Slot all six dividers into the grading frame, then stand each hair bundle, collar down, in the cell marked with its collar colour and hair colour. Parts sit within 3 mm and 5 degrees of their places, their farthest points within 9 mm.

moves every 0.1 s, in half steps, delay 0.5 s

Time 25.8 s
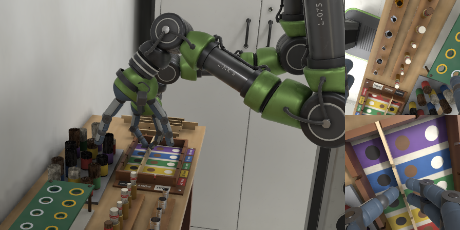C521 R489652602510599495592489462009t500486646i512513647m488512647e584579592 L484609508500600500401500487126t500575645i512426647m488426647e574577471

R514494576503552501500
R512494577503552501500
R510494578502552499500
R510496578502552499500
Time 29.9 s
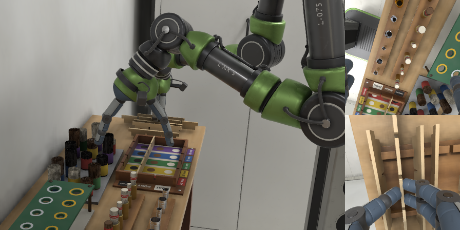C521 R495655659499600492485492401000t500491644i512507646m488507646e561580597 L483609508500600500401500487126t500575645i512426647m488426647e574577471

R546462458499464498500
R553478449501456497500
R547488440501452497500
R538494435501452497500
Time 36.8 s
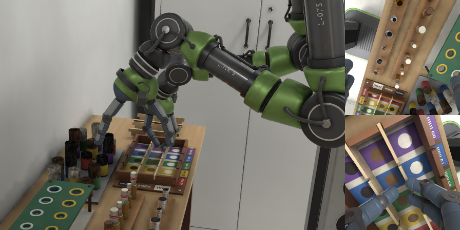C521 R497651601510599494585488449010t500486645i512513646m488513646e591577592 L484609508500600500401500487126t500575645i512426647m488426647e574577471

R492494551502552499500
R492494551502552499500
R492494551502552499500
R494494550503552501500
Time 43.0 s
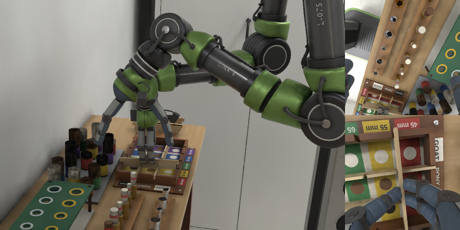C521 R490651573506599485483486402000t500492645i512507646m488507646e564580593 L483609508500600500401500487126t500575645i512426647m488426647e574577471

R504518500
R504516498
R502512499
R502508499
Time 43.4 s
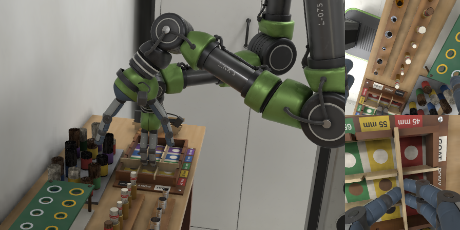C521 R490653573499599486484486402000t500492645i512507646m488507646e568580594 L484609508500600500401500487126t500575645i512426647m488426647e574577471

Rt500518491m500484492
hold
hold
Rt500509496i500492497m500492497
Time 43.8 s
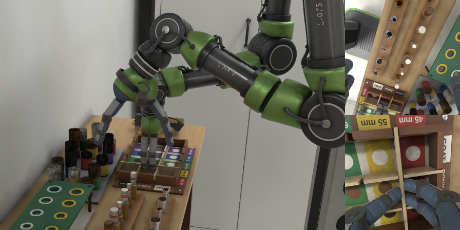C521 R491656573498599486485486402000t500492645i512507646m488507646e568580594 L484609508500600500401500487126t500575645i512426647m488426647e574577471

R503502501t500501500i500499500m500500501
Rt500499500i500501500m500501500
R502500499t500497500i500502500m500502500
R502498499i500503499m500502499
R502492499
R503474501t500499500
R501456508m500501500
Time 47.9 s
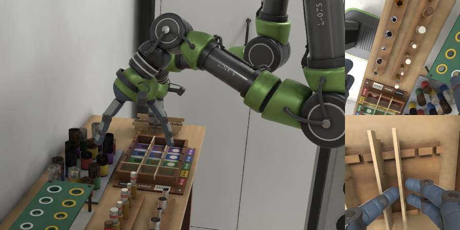C521 R493655647499600491485491402009t500487645i512513647m488513646e565580594 L483609508500600500401500487126t500575645i512426647m488426647e574577471

R502468499t500507497i500494497m500495498
R501452482t500515492i500488494m500489495
R501444454499500498500t500520488i500483491m500484492
R499454418498500496500t500518489i500484492
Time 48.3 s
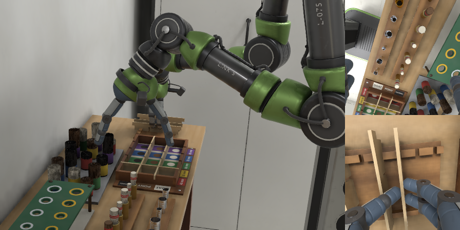C521 R493655647499600491485491402002t500490646i512509647m488509647e565580594 L483609508500600500401500487126t500575645i512426647m488426647e574577471

R498470389498500494500t500518490m500484492
R499486369496500495500m500484493
R500494362495500493500i500484492
R499496360493500494500
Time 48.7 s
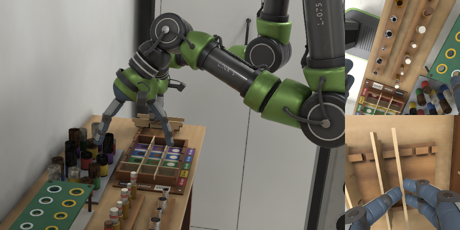C521 R493650645499600491485491402000t500493644i512508646m488509646e567580593 L483609508500600500401500487126t500575645i512426647m488426647e574577471

R501498357493500494500
R499498358493500494500
R498498356495500493500
R497498365495500493500
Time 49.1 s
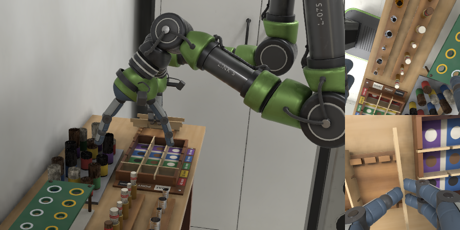C521 R493646629502600491484491402000t500493644i512508646m488508646e571580592 L484609508500600500401500487126t500575645i512426647m488426647e574577471

R499498380
R501504407494500496500
R503512443
R501516471
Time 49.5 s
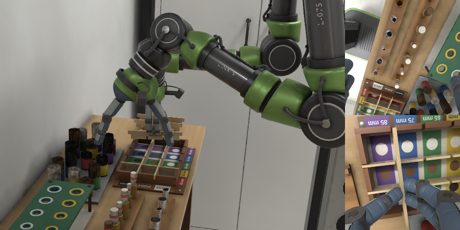C521 R492646603505599488484489402000t500493644i512508646m488508646e573580593 L484609508500600500401500487126t500575645i512426647m488426647e574577471

hold
R501506497t500517491m500484492
hold
hold
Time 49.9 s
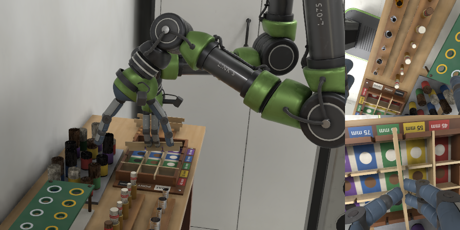C521 R492646586508599486484488402000t500493644i512508646m488508646e569580594 L483609508500600500401500487126t500575645i512426647m488426647e574577471

hold
R502500499500502500500
R501504502499504498500
R501512502
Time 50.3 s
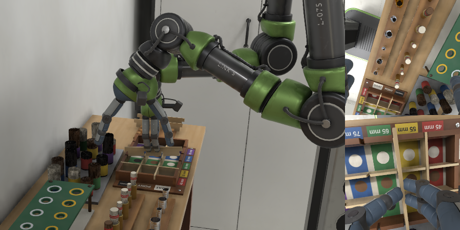C521 R492648585508599485484487402000t500493644i512508646m488508646e569580594 L483609508500600500401500487126t500575645i512426647m488426647e574577471

R501518502500504500500
R500518500
R498512501
R500508500500500506500
R500508500502500510500
R504510498502500514500
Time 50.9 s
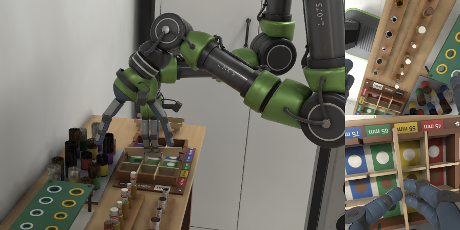C521 R492649585509598485482487403000t500493644i512508646m488508646e568580594 L483609508500600500401500487126t500575645i512426647m488426647e574577471

R504510500502500516500
R504512500
R504514500501500508500
R504516500
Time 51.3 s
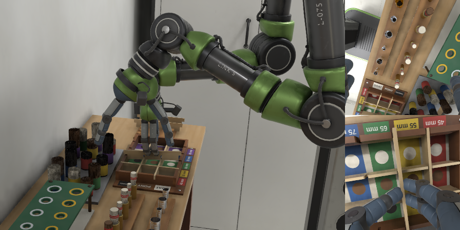C521 R492651585508599485481487403000t500493644i512507646m488508646e568580594 L484609508500600500401500487126t500575645i512426647m488426647e574577471

R504518500
R504518500
R504516498t500516492i500483492
R502510499
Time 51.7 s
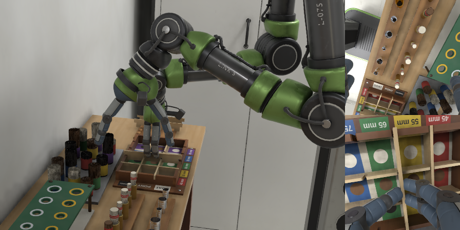C521 R492653585499599486483486403000t500493644i512508646m488508646e572580595 L484609508500600500401500487126t500575645i512426647m488426647e574577471

hold
hold
hold
Rt500508496i500491496m500491496
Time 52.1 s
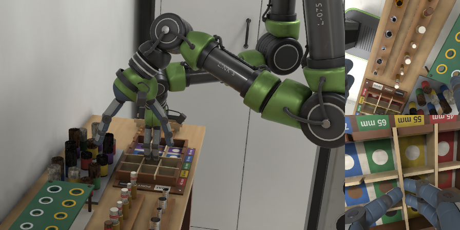C521 R492655585499599486483486402000t500493644i512507646m488508646e573580595 L483609508500600500401500487126t500575645i512426647m488426647e574577471

Rt500500501i500499500m500499500
R503500501t500499500i500501500m500501500
Rt500498500i500503500m500503500
R501496502t500498499
R500492500
R501472502
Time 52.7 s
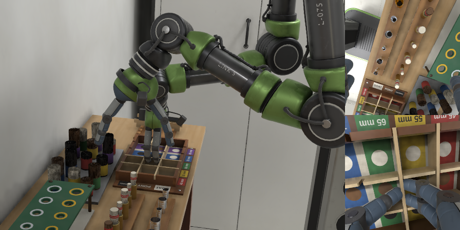C521 R493656585498599486483486402000t500492644i512508646m488509646e572580595 L484609508500600500401500487126t500575645i512426647m488426647e574577471

R502454510i500502500
R502456549t500499501m500501500
R503468594503500501500t500498501
R504484628504498500500t500498501
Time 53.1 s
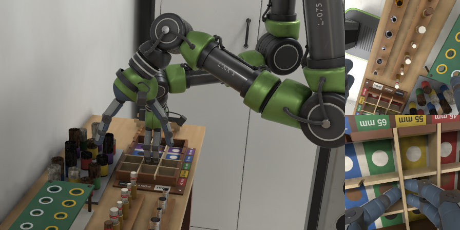C521 R493656585499599486483486402005t500490644i512511646m488511646e573580595 L483609508500600500401500487126t500575645i512426647m488426647e574577471

R507492644t500498501m500501501
R506496649504498500500
R505498651
R505498651506498500500
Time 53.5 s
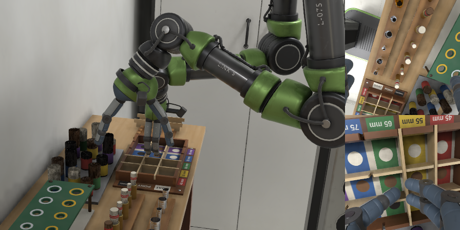C521 R492650591498599486483486402007t500488645i512512646m488512646e575580594 L483609508500600500401500487126t500575645i512426647m488426647e574577471

R505498651
R507498650506498500500
R505498647
R504498628
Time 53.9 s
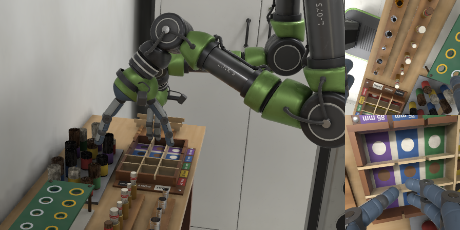C521 R493649615498599487484487402010t500486645i512512646m488513647e576580592 L484609508500600500401500487126t500575645i512426647m488426647e574577471

R504498600504500500500
R503498561
hold
hold
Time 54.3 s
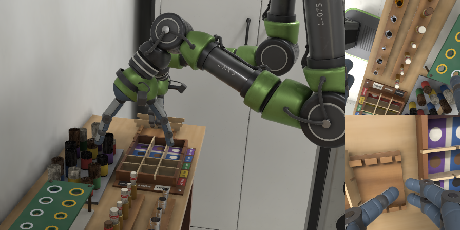C521 R494649639499599489485489402010t500486645i512513646m488513647e569580592 L483609508500600500401500487126t500575645i512426647m488426647e574577471

hold
hold
hold
R503516507
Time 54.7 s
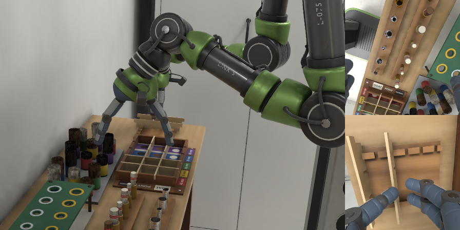C521 R494649652499600490485490402010t500486645i512513646m488513647e565580594 L483609508500600500401500487126t500575645i512426647m488426647e574577471

R503530514
R503540514
R503538507
R503526501
R504514498
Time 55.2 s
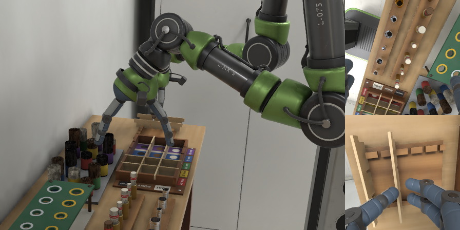C521 R494648652499600491485491402010t500486645i512513646m488513647e564580594 L483609508500600500401500487126t500575645i512426647m488426647e574577471

hold
hold
hold
hold
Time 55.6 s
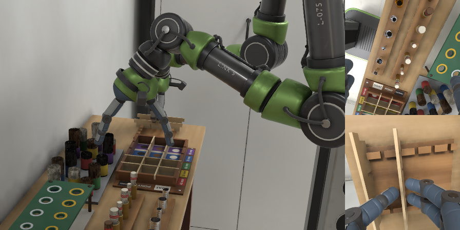C521 R494654654499600491484491402010t500486645i512513646m488513647e563580595 L483609508500600500401500487126t500575645i512426647m488426647e574577471

Rt500505500i500495500m500494500
hold
Rt500505500i500495500m500494500
Rt500505500i500498500m500498499
R502488499t500507497i500495498m500493497
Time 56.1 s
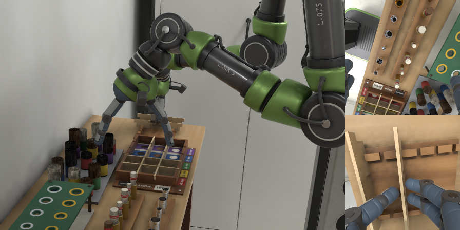C521 R494656654499600491485491402010t500486645i512513646m488513647e563580595 L483609508500600500401500487126t500575645i512426647m488426647e574577471

R502470499t500514492i500489495m500487494
R501456482t500520488i500483491m500482491
R499454451499500498500t500518489
R500462414498500496500t500518490i500483492m500482491
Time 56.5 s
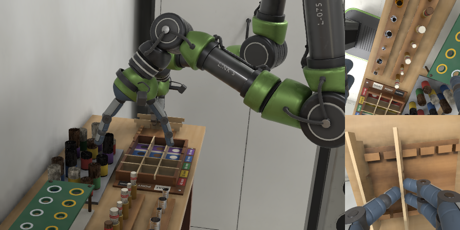C521 R494656654499600491485491402002t500490646i512509647m488509648e563580595 L483609508500600500401500487126t500575645i512426647m488426647e574577471

R500472388496500495500
R501482370495500493500
R501486364495500493500
R502488361495500493500
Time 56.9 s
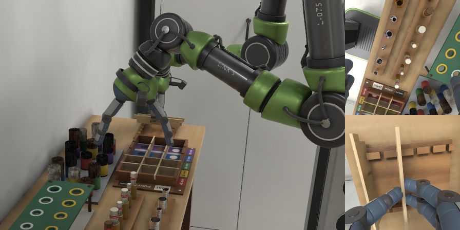C521 R494651653499600491484491402000t500493644i512508646m488508647e564580595 L483609508500600500401500487126t500575645i512426647m488426647e574577471

R500490362493500494500
R500490362493500494500
R500490362493500494500
R501494379493500494500
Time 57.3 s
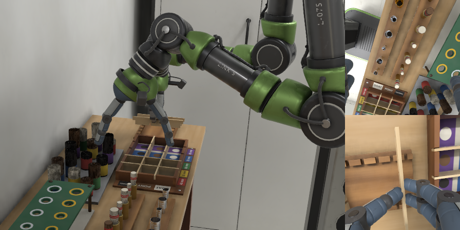C521 R494647635502599490484490402000t500493644i512508646m488508647e569580592 L483609508500600500401500487126t500575645i512426647m488426647e574577471

R502504404495500493500
R500514437
R501520465
R501518487t500517491
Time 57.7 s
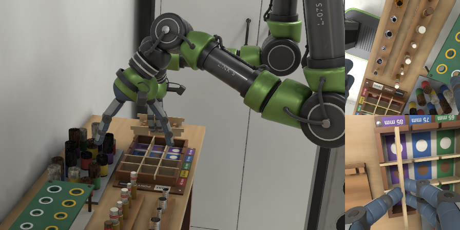C521 R494645613505599488484489402000t500493644i512508646m488508647e573580592 L483609508500600500401500487126t500575645i512426647m488426647e574577471

hold
R502506499498500501500
hold
hold
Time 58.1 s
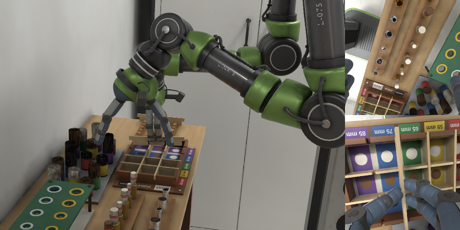C521 R494646597508599486484488402000t500493644i512508646m488508647e572580594 L483609508500600500401500487126t500575645i512426647m488426647e574577471

hold
R501500502
R501504502502498499500
R501512502
